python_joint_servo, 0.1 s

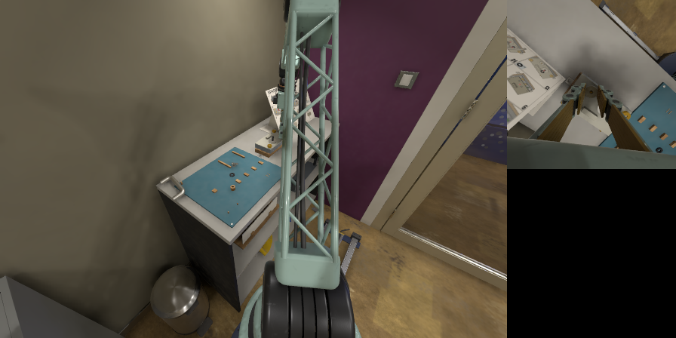R joints 58 42 84 0 54 92, 490 -746 81, 0 0 -100, -49 87 0, 30. Torso joints 46. Head -53 39. Camera 31 141 618, 46 -62 -63, -80 -60 0
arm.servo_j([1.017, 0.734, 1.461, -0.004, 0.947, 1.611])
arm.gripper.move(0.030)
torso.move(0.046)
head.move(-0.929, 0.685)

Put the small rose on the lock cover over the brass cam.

arm.servo_j([1.017, 0.738, 1.466, -0.004, 0.936, 1.611])
arm.gripper.move(0.021)
head.move(-0.928, 0.683)
